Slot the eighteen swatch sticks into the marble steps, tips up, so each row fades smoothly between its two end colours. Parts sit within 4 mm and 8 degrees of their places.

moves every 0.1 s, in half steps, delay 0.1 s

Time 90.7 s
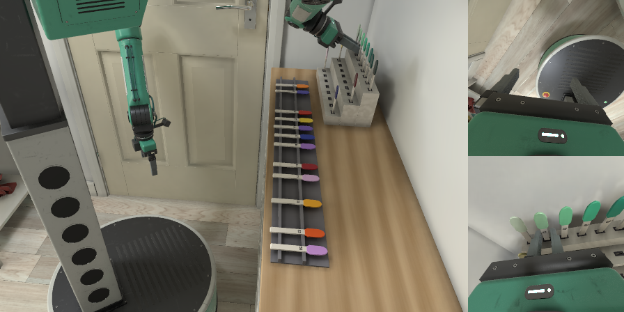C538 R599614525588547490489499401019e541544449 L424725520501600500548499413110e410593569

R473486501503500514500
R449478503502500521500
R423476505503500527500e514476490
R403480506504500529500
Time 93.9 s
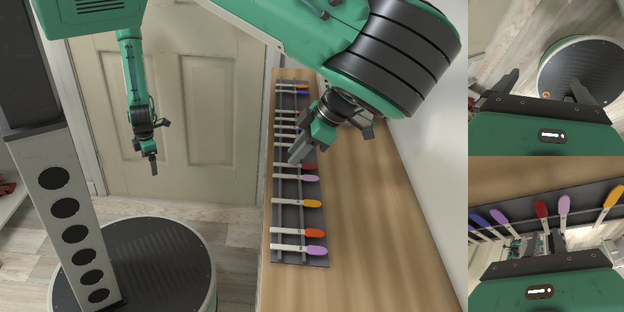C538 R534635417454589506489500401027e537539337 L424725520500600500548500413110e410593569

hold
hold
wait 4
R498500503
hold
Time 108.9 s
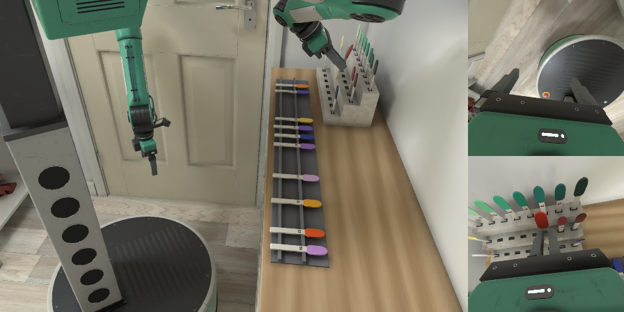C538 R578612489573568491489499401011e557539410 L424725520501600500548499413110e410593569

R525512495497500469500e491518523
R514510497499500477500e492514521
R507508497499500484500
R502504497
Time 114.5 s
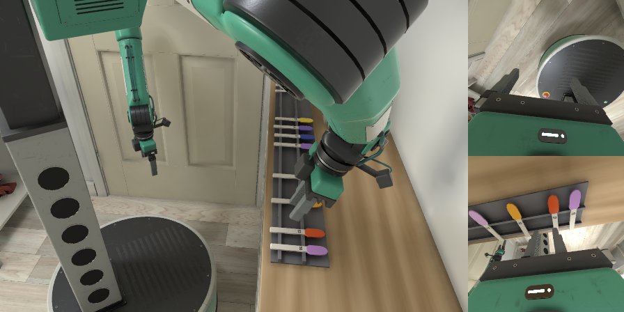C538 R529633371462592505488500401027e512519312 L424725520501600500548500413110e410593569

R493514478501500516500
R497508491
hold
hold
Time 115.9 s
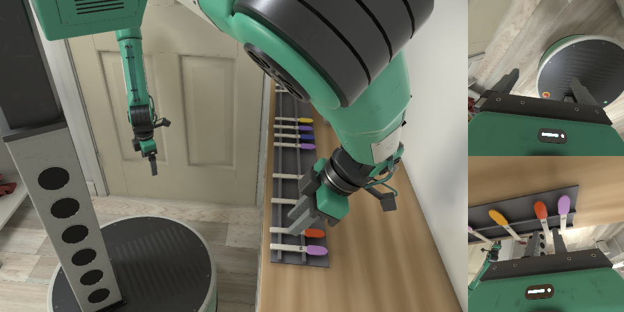C538 R527635367454589506489500401027e514520313 L424725520500600500548500413110e410593569

R497510501
R496520502500498500500
R496524502
R499520502
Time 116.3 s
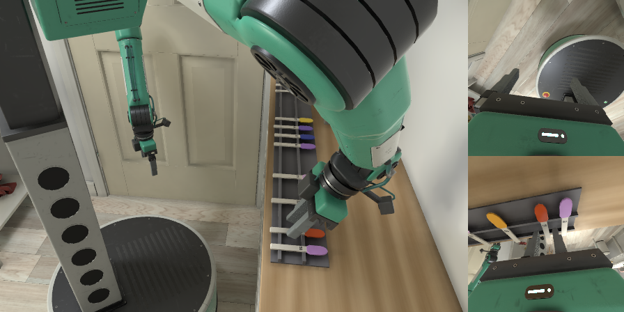C538 R527638367454588505489500401027e515521314 L424725520500600500548500413110e410593569

R499514502
R497506501
hold
hold
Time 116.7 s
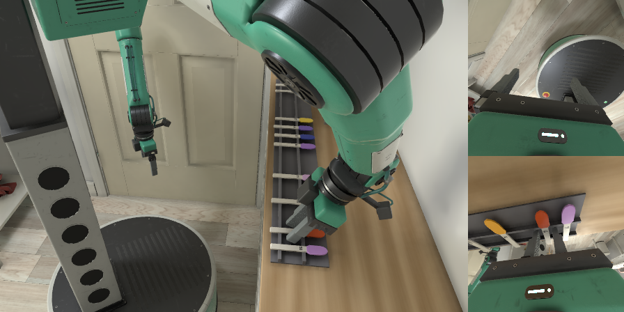C538 R527641367454588505489500401027e517523315 L425725520500600500548500413110e410593569

R498498499500500500481
hold
hold
hold
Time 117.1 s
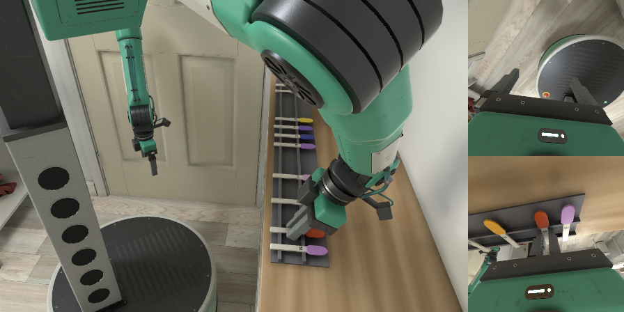C538 R527641367453588505489500401011e517523315 L424725520500600500548500413110e410593569

R499490509499500494496
R502476521497500486500
R508462542498500479500
R512458567498500474500
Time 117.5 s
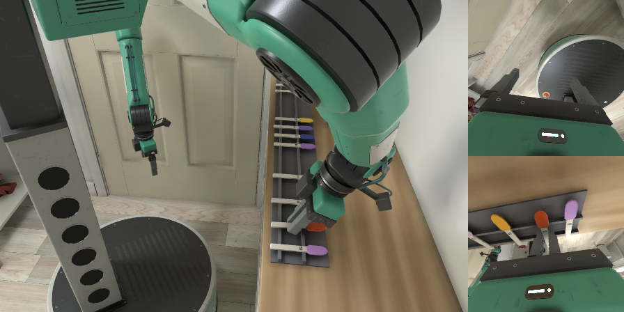C538 R528638370459591504490500401011e516522314 L425725520500600500548500413110e410593569

R516460589498500472500
R519464603498500472500
R522468608498500472500e550518540
R522472608498502472500e561516549
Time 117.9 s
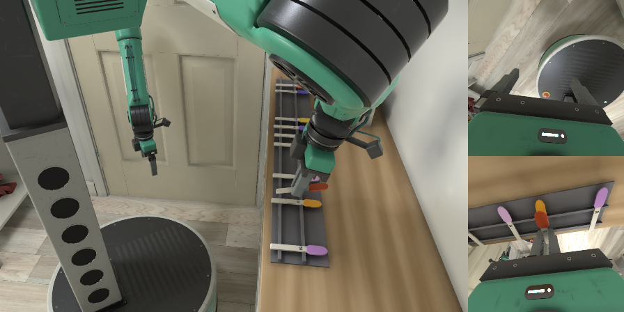C538 R532631389478598502490500401011e518522316 L424725520500600500548500413110e410593569

R521474607498502472500e565520560
R518476607498500472500e566532570
R520478609496500471500e569536580
R520480609496500471500e573530592
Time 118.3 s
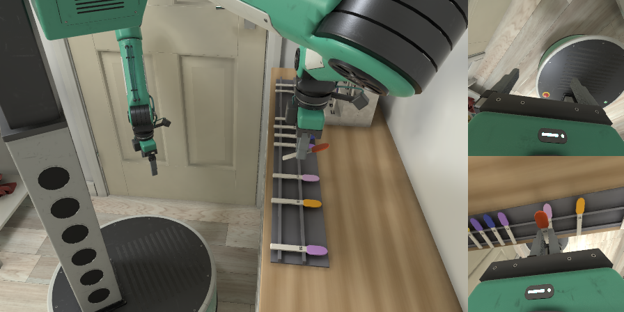C538 R537626409496600500489500401011e531527328 L424725520500600500548500413110e410593569

R521478610498500472500e567532600
R521480607498500472500e561532605
R521482607498500472500e555532614
R522480608499500470500e549526622
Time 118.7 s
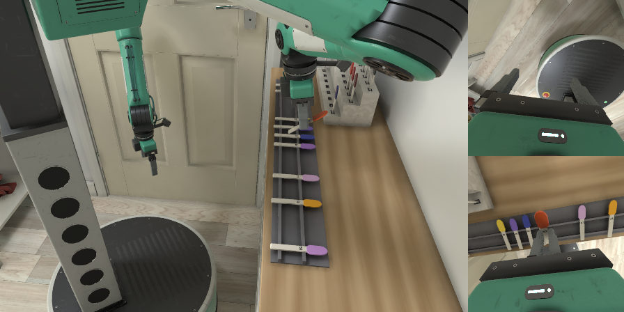C538 R543622434520598497489499401011e545534348 L424725520500600500548500413110e410593569

R522480608496500471500e543524625
R524480606496500471500e534520626
R526482606498500472500e524518626
R529482605498500472500e517512623
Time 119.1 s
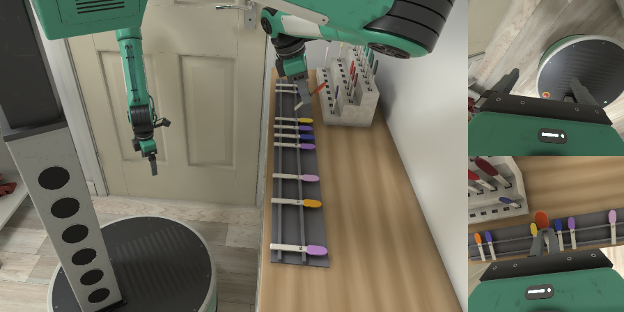C538 R548619454538593495489499401011e555539374 L424725520501600500548500413110e410593569

R529480605498500472500
R532480605499500470500
R536482603497500469500e495504616
R541480599496500471500e491498608
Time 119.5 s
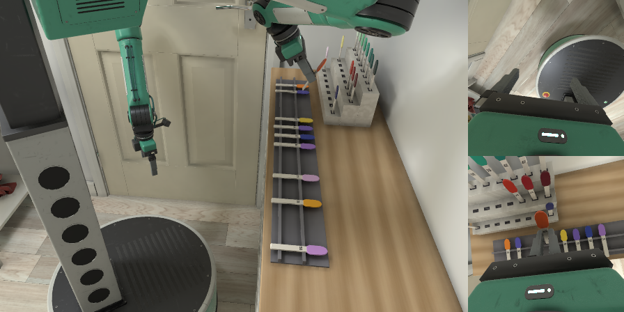C538 R555615480558581493489500401011e557541399 L424725520501600500548499413110e410593569

R553482593498498472500e487494596
R567484578498498472500e486494576
R580488550498500472500e488494555
R585496518498500472500e493498527
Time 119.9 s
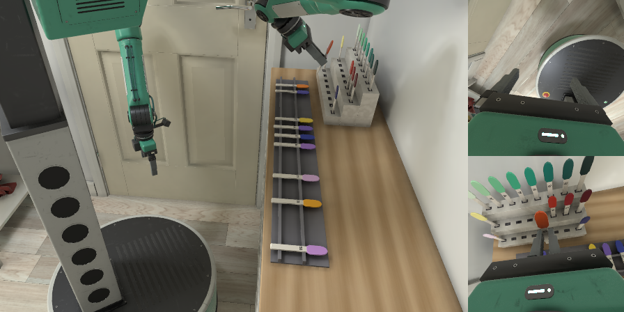C538 R568612499574567491489499401011e554540420 L424725520501600500548499413110e410593569

R579506494498498472500e496502512
R564514486498498474500e497508505
R541516490499500480500
R522514493499500487500
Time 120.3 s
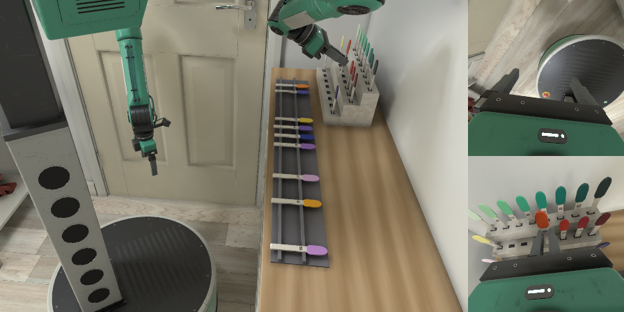C538 R583613499585551490489499401011e553540424 L424725520501600500548499413110e410593569

R511510495498500492500
R503508495
hold
R499500497
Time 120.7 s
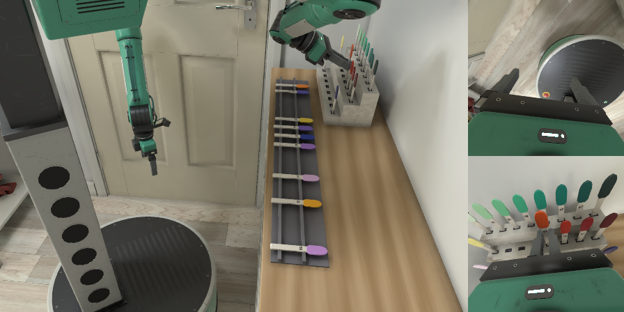C538 R585616498588547490489499401011e552543425 L424725520501600500548499413110e410593569

hold
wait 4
R499498494
hold
hold
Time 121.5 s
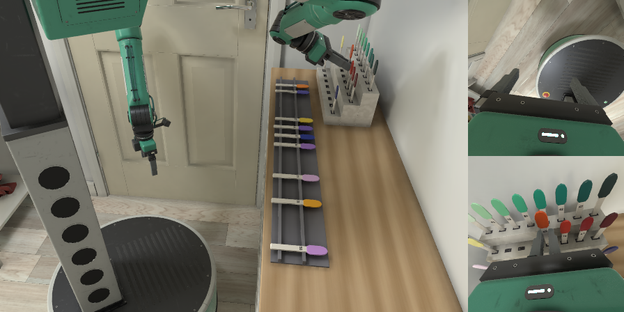C538 R585616498588547490489499401011e552543425 L424725520501600500548499413110e410593569

hold
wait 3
R499504497
R499508497
R498512499
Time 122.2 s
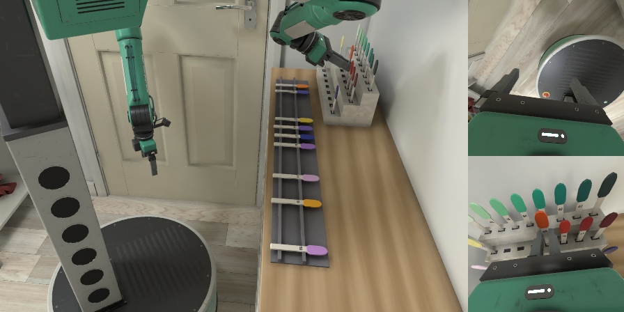C538 R585617498588547490489499401011e552543425 L424725520501600500548499413110e410593569

R498512499
R499518497
R499524497
R499524497e493510510
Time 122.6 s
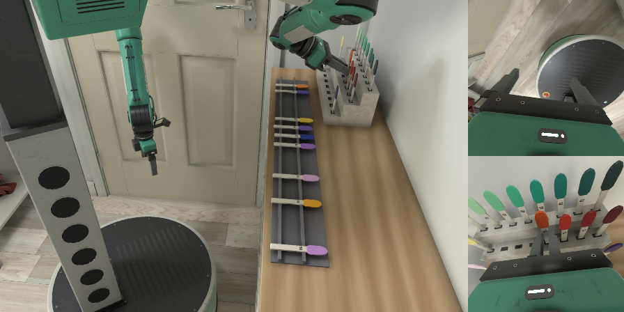C538 R585620498588547490489499401011e551545426 L424725520501600500548499413110e410593569

R499518497
hold
hold
hold
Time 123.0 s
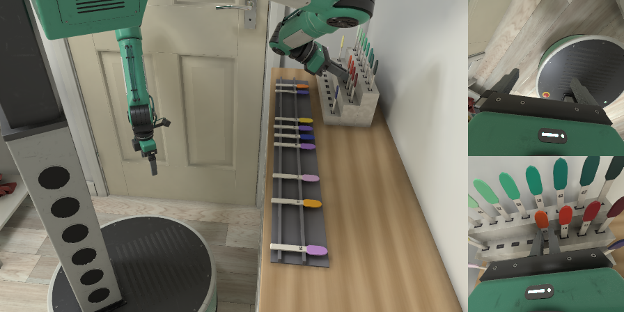C538 R585623498588547490489499401011e550547427 L424725520501600500548499413110e410593569

R498498499500500500516
hold
hold
hold
R494496498501500506500
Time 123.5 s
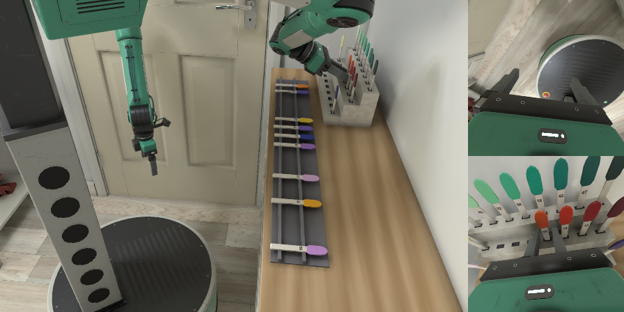C538 R585623498588547490489499401027e550547427 L424725520501600500548499413110e410593569

R486492500502500518500
R476488500504500529500
R463484501505500535500
R456482501505500538500
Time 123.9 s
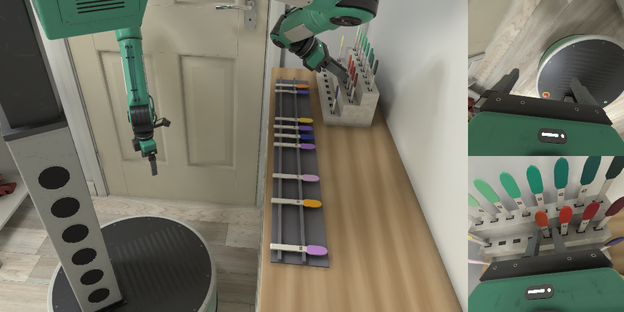C538 R583622498582557490489499401027e552545424 L424725520501600500548499413110e410593569

R452482503506500541500e512482476
R449486503504500539500
R446488504504500539500
R446492504504500539500
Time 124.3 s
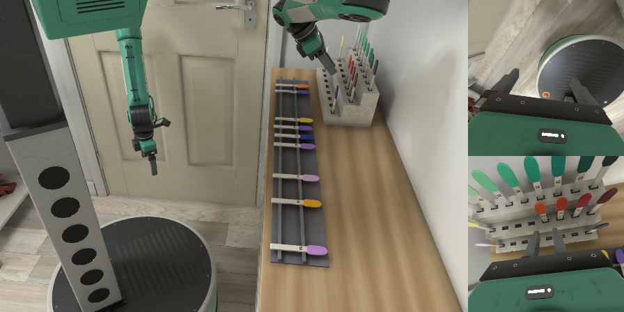C538 R573619499562578493489500401027e554542419 L424725520501600500548499413110e410593569

R448494505504500539500
R447500510504500539500
R448506515504500539500e497510501
R453512519504500539500
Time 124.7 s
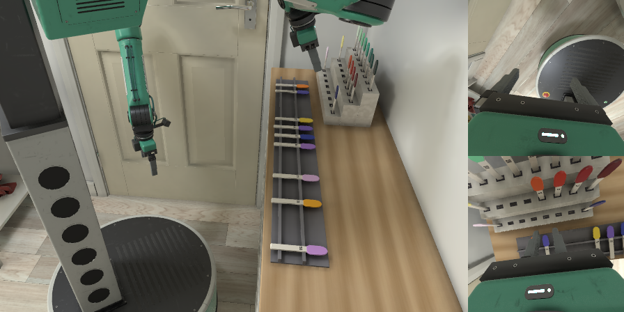C538 R563618501541591495489500401027e555543415 L424725520501600500548499413110e410593569

R457516524504500539500
R463522528506500541500
R468526532506500541500
R474530531505500538500
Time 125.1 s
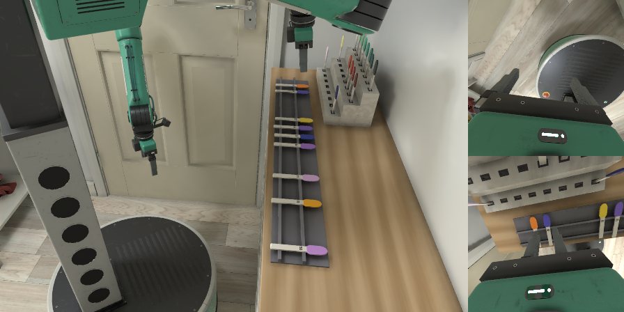C538 R553622507509600499489500401027e553548417 L424725520501600500548499413110e410593569

R474532531505500538500
R477534526504500539500
R482534522504500539500
R487530515505500535500
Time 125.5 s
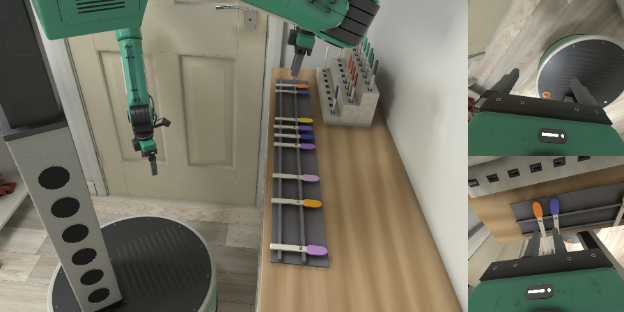C538 R547629513480598502489500401027e548555422 L424725520501600500548499413110e410593569

R490526508504500532500
R493518503505500525500
R498510499505500518500
R498504499502500511500
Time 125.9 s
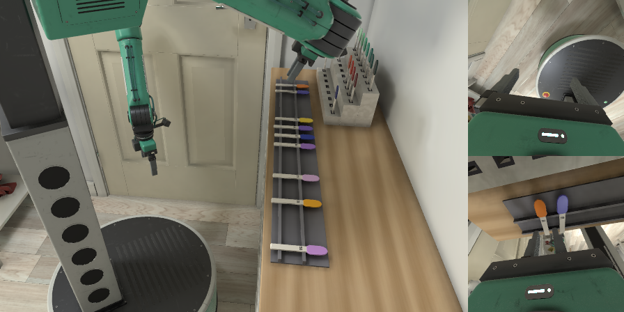C538 R546635516458591505489500401027e544562427 L424725520501600500548499413110e410593569

hold
hold
R499498497
hold
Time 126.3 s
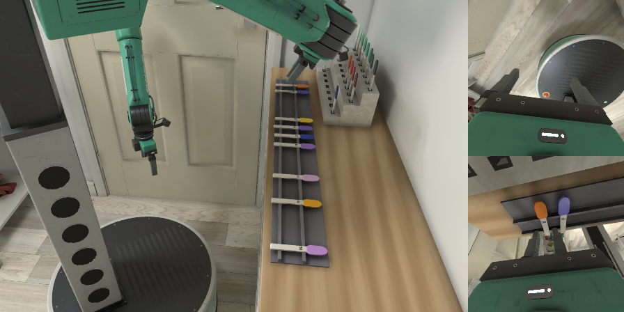C538 R545636516453588505489500401027e543563428 L424725520501600500548499413110e410593569

hold
R499510497
R499522497
R499526497
R499520497e494502513
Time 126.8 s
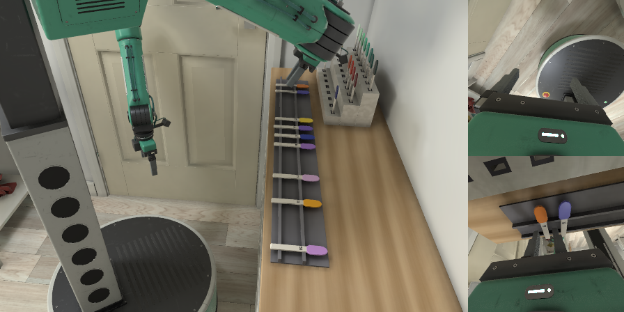C538 R546639516453588505489500401027e542564428 L424725520501600500548499413110e410593569

R497514498
R498506499
R498502499
hold
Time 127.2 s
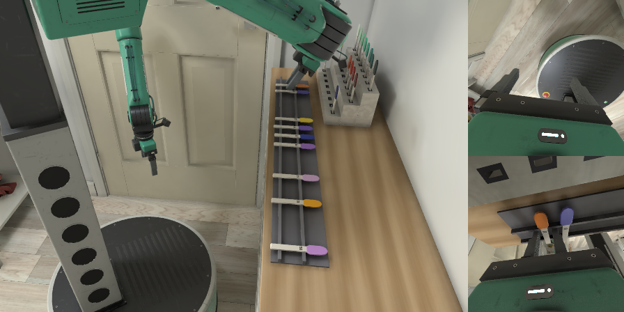C538 R546642516453588505489500401027e541564430 L424725520501600500548499413110e410593569

R499498497500500500481
hold
hold
hold
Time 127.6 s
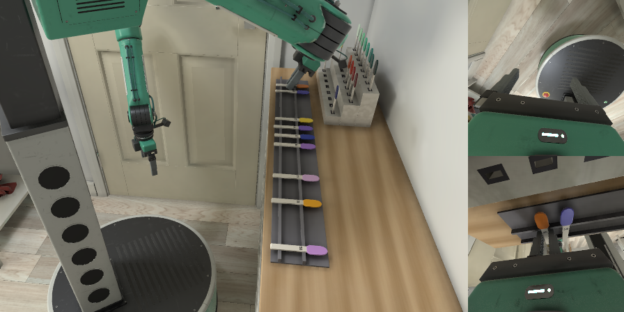C538 R546642516453588505489500401011e541564430 L424725520501600500548499413110e410593569

R499496497499500497500
R499488497499500487496
R501476496497500476500
R503462495497500466500
R509450494496500463500
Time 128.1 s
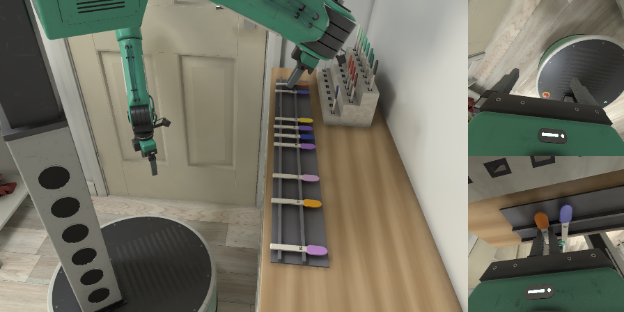C538 R546640516461592504489500401011e543562428 L424725520501600500548499413110e410593569

R513446492497500462500
R518444488496500461500
R521444488495500462500e523450499
R524446487495500462500e520450502
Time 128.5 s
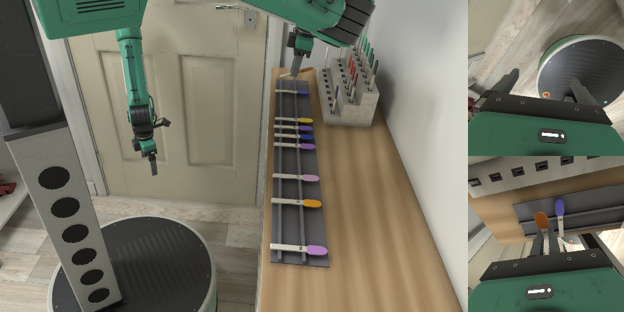C538 R549629515489599502489500401011e549554423 L424725520501600500548499413110e410593569

R529450486496500461500e517454504
R532452486496500461500
R539456486496500461500
R544462486496500461500
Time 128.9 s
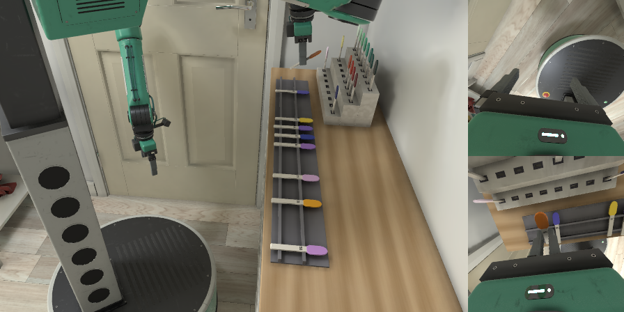C538 R554620513514599499489500401011e553544423 L424725520501600500548499413110e410593569

R549470485495500462500
R552476488493500461500
R556486490494500459500
R557490491497500459500e499486516
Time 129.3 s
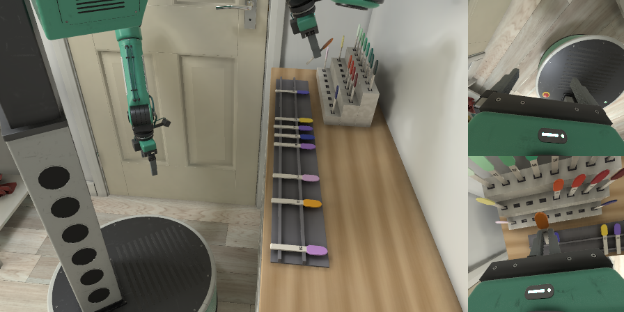C538 R565612510544590494489499401011e554538424 L424725520501600500548499413110e410593569

R557496491496500461500e496490519
R557500491496500461500e494498520
R552506492496500461500e490506525
R543508494497500462500
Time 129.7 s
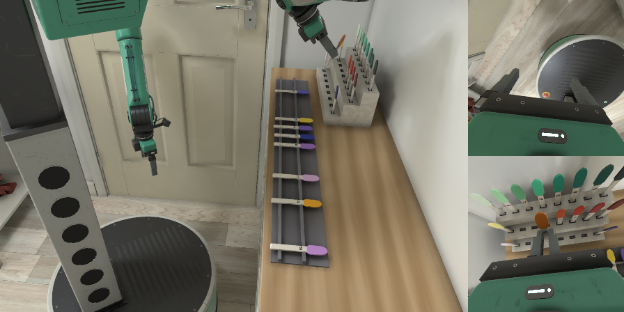C538 R578612508568573492489499401011e553536428 L424725520501600500548499413110e410593569

R532510496498500464500
R523510494497500469500
R513510495497500476500
R508508496499500484500
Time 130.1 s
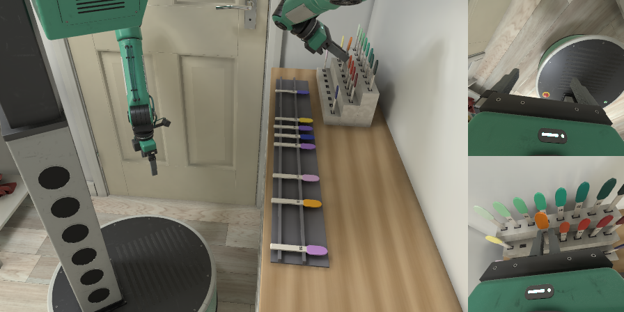C538 R585614508583555490489500401011e551539433 L424725520501600500548499413110e410593569

R501506498
R499506497
R499502497500500500500
hold
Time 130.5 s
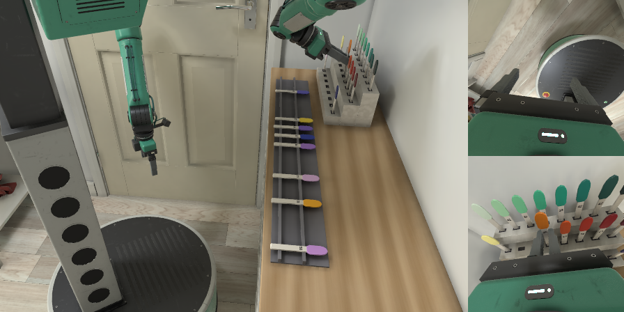C538 R586616508588547490489499401011e549541434 L424725520501600500548499413110e410593569

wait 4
R498500496
R498504496
R498508496
R499512497
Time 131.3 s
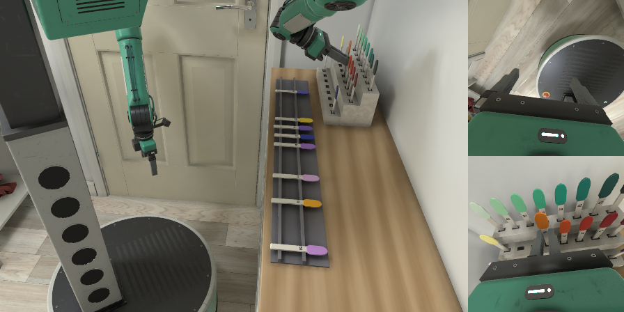C538 R586616507588547490489499401011e549542434 L424725520501600500548499413110e410593569

R499518497
R499524497
R498522499e492512509
R497518498e492508512
